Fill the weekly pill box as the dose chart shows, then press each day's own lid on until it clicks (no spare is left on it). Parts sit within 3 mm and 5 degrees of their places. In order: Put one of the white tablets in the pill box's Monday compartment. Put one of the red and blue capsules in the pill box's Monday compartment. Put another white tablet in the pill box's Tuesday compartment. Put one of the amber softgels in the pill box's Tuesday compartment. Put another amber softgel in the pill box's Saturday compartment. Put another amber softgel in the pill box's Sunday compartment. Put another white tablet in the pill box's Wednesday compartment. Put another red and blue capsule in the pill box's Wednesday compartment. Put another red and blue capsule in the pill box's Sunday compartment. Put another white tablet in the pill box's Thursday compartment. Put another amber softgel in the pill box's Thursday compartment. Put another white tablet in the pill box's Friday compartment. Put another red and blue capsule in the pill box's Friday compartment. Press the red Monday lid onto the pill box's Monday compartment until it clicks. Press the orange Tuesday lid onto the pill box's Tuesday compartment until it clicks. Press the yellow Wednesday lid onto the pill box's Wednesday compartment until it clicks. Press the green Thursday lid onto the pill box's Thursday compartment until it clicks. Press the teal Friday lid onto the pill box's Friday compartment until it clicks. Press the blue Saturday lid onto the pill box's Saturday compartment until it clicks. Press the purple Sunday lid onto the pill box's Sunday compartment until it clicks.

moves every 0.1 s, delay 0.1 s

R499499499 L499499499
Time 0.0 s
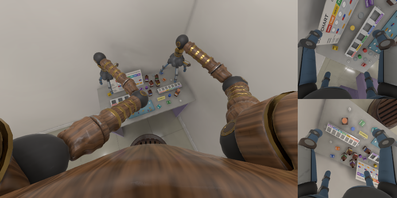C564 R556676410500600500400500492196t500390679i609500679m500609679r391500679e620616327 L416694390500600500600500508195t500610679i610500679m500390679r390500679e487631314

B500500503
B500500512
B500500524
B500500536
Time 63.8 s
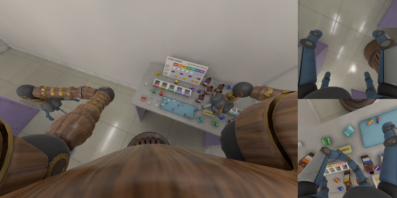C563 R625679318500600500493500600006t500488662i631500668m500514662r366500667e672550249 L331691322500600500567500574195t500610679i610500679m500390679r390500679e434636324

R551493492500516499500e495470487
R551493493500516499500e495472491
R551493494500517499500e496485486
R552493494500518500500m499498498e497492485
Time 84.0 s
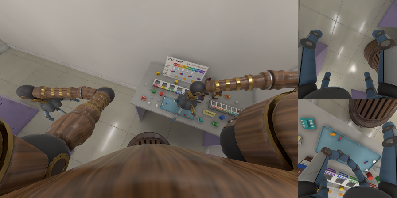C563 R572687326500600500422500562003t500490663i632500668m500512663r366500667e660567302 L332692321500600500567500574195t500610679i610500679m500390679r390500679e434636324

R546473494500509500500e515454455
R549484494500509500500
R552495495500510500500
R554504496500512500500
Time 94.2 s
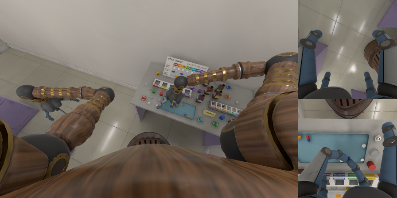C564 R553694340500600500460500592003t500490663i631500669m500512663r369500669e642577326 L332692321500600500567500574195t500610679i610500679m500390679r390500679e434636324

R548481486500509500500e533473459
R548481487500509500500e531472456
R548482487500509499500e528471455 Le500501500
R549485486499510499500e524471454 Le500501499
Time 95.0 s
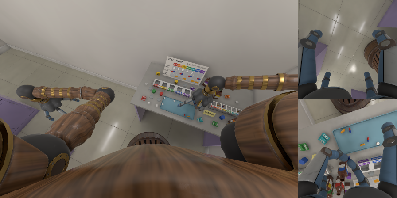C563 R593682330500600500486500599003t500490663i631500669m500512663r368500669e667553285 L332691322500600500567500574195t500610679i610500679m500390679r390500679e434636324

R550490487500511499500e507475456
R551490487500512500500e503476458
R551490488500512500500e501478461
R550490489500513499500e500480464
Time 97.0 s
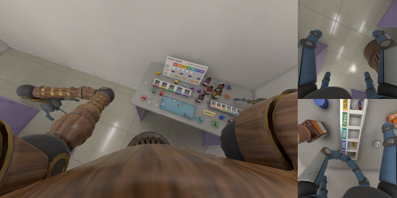C563 R701694316498600499590502543003t500490663i631500669m500512663r368500669e672555241 L331691322500600500567500574195t500610679i610500679m500390679r390500679e433636324

R506519502501506498500m500498498e501517511
R501509500t500501500m500499500
R499502500500501499500t500499500m500501500
Rt500498500m500501500
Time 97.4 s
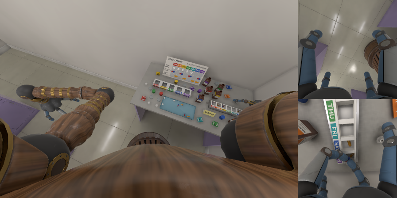C563 R704702317500600500594500534004t500489663i631500669m500512663r368500669e672563245 L331691322500600500567500574195t500610679i610500679m500390679r390500679e433636324

Rt500498499m500502499
Rt500497500m500503500
Rt500495500i503500498m500505500r497500498
Ri508500494r492500494
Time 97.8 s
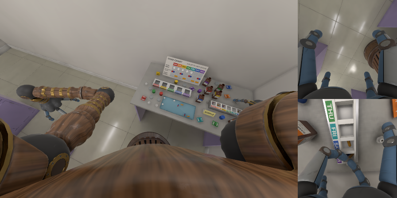C563 R704702318500600499594500534009t500486663i631500669m500515663r368500669e672563245 L331691322500600500567500574195t500610679i610500679m500390679r390500679e433636324

Ri511500492m500502500r489500492
Ri510500492r490500492
Ri507500494r494500495
Ri504500496r497500497
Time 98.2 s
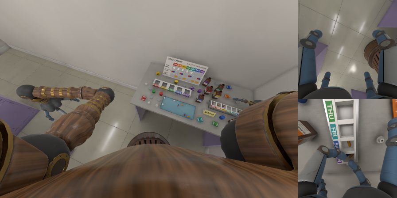C563 R704702318500600499594500534016t500483663i642500661m500518663r357500660e672563245 L331691322500600500567500574195t500610679i610500679m500390679r390500679e433636324

Ri503500498r495500496
hold
Rr497500497
R499497499
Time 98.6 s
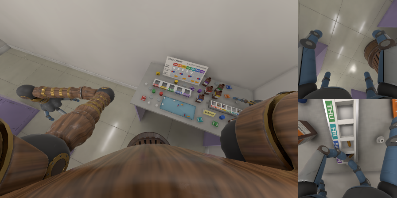C563 R704702318500600499594500534016t500483663i647500657m500518663r354500658e672563245 L331691322500600500567500574195t500610679i610500679m500390679r390500679e433636324

R495490500500498500500
R489482502500496500500
R478473506500493500500
R468467509499489500500e499470505
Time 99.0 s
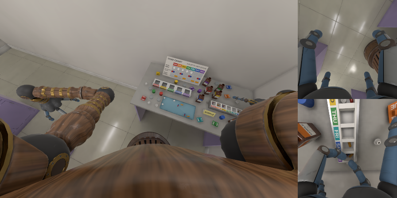C563 R701697319500600499593500538016t500483663i646500658m500518663r354500658e672560244 L331691322500600500567500574195t500610679i610500679m500390679r390500679e433636324

R463464510498487499500e498466508
R460465511498486499500e497468509
R457469512499485500500e496471511
R455474513499484500500
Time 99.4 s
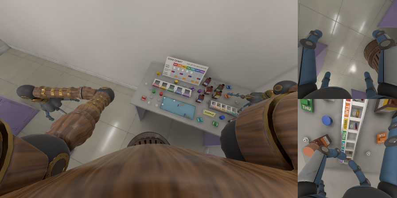C563 R685682324503600498583499556016t500483663i646500658m500518663r354500658e671545246 L331691322500600500567500574195t500610679i610500679m500390679r390500679e434636324

R451481514498483500500
R449488515498482500500e498489524
R448492516498481499500e498490528
R447493515499481499500e496491532
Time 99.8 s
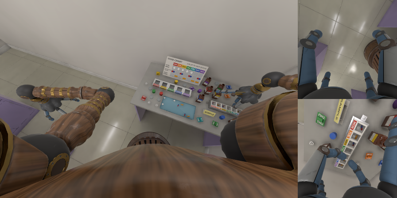C563 R664675330505600496565500576016t500483663i646500658m500518663r354500658e670536253 L331691322500600500567500574195t500610679i610500679m500390679r390500679e434637324

R447494514499481499500
R448495514499482499500
R447498515499482499500e498512531
R447501515499481499500e500522529
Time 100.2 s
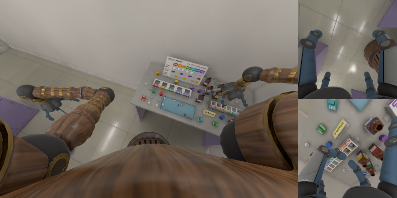C563 R641673337508600496541500591016t500483663i646500658m500518663r354500658e668533266 L331691322500600500567500574195t500610679i610500679m500390679r390500679e434636324

R448503514499481499500e497519535
R447503515500481498500e491513545
R447504515500482498500e488511548
R447506514500482498500e485514549
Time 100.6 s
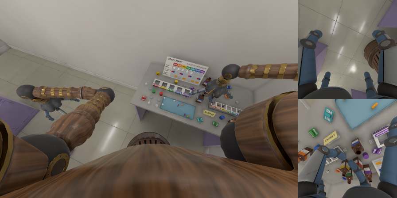C563 R618675344512599498513500599016t500483663i646500658m500518663r354500658e666540282 L331691322500600500567500574195t500610679i610500679m500390679r390500679e434636324

R448508514500481499500e482517549
R448510514500481499500e479518550
R449511514500482498500e476517551
R449512514501482498500e473520549
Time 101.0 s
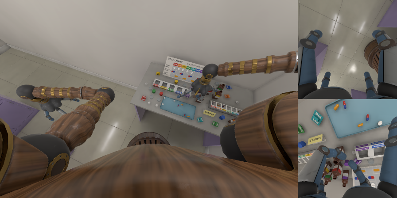C563 R595679351515599502484500599016t500483663i646500658m500518663r354500658e659546303 L332691322500600500567500574195t500610679i610500679m500390679r390500679e434636324

R449512514501482499500e470520546
R450513513501482499500e466518545
R453514513501483498500
R457514511501485499500
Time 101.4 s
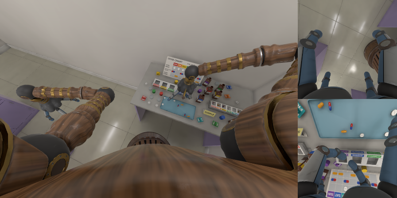C564 R574685357516598507458501591016t500483663i646500658m500518663r354500658e645554324 L332691321500600500567500574195t500610679i610500679m500390679r390500679e434636323

R471514507501490500500
R485512503501494500500
R495507501
R498502500
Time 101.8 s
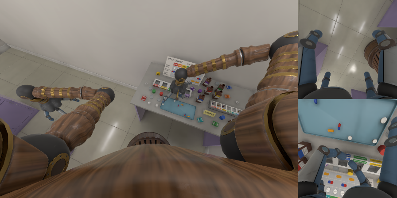C564 R563691360516598510446501584016t500483663i646500658m500518663r354500658e635562334 L332691321500600500567500574195t500610679i610500679m500390679r390500679e434636323

hold
R500499499
hold
hold
R501507500
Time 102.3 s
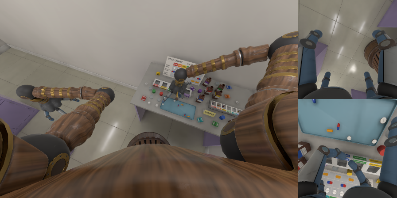C564 R562691360516598510446500584016t500483663i646500658m500518663r354500658e635563335 L332691321500600500567500574195t500610679i610500679m500390679r390500679e434636323

R501515500e495509504
R501520500
R501520500
R501515500
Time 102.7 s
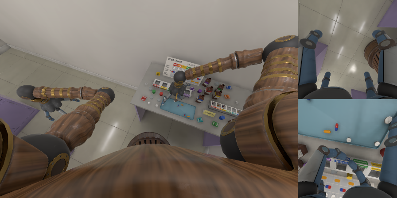C563 R563699361516598510446500584016t500483663i646500658m500518663r354500658e634567336 L332692321500600500567500574195t500610679i610500679m500390679r390500679e434636323

R501508500
R501503499
R502501499
R504500496
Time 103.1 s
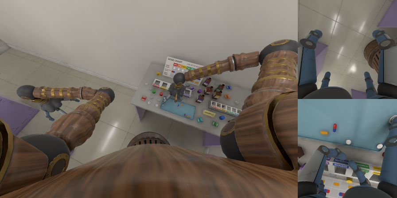C563 R563702361516598510446500584016t500483663i647500657m500518663r354500658e634570335 L332692321500600500567500574195t500610679i610500679m500390679r390500679e434637323

R507500493
R510500491
R511499491i499499500
R510499490
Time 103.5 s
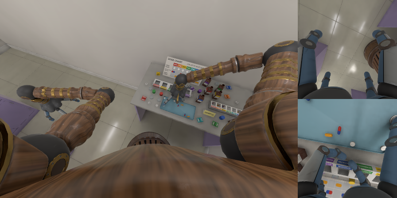C564 R567702358515598510446500584016t500483663i647500656m500518663r354500658e636570333 L332692321500600500567500574195t500610679i610500679m500390679r390500679e434637323

R510500490i500499500
R509500492i498500501
R507499494i498500501
R504494496e498493502
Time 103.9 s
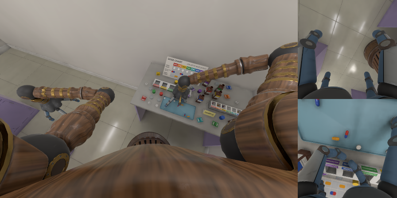C563 R570702355516598510446500584016t500483663i647500656m500518663r354500658e640569330 L332692321500600500567500574195t500610679i610500679m500390679r390500679e434637323

R501489498i501500499e498489503
R499487499i499500502
R499488499
R500493499i500500501
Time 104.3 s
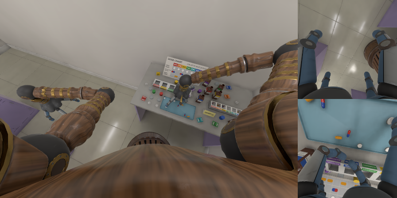C563 R571698355516598510446500584016t500483663i646500657m500518663r354500658e641565329 L332692321500600500567500574195t500610679i610500679m500390679r390500679e434637323

hold
hold
hold
R494494496499498501500t500495500m500505500
R487489492499496502500
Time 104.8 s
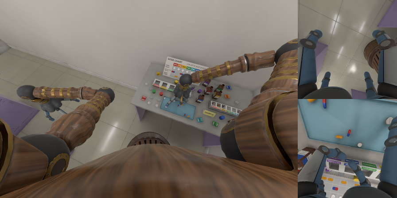C563 R571697355516598510446500584016t500483663i646500657m500518663r354500658e641564329 L332692321500600500567500574195t500610679i610500679m500390679r390500679e434637323

R476488485498492503500
R466491478496488504500t500498500e488500512
R459495474495486505500e483504516
R457498473495486506500e481506517
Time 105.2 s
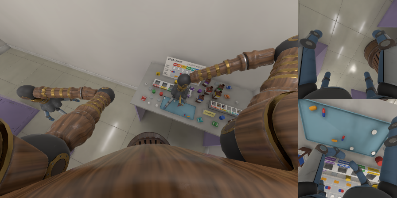C563 R561692349511599508436500577025t500478663i646500657m500522663r354500658e638562332 L332692321500600500567500574195t500610679i610500679m500390679r390500679e434636324

R459500474495487506500
R463503476495488505500
R475507484496491503500
R487509491498495502500
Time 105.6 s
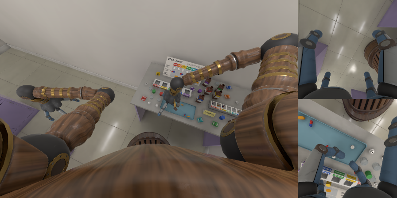C563 R543693337502600502422500563026t500477663i646500657m500523663r354500658e630567339 L332692321500600500567500574195t500610679i610500679m500390679r390500679e434636323

R495506496
R499502498
hold
hold
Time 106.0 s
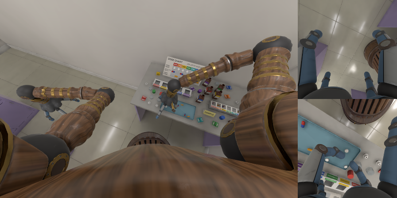C564 R539695335500600500419500559026t500477663i646500657m500523663r354500658e628570340 L332692321500600500567500574195t500610679i610500679m500390679r390500679e434636323

hold
R501509499
R502519498e495512502
R502525498e495518501
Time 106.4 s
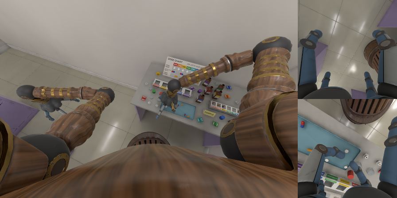C563 R540697335500600500419500559026t500477663i646500657m500523663r354500658e628571340 L332692321500600500567500574195t500610679i610500679m500390679r390500679e434636323

R502525499500500500500e496519500
R501519498
R500511498
R501505499
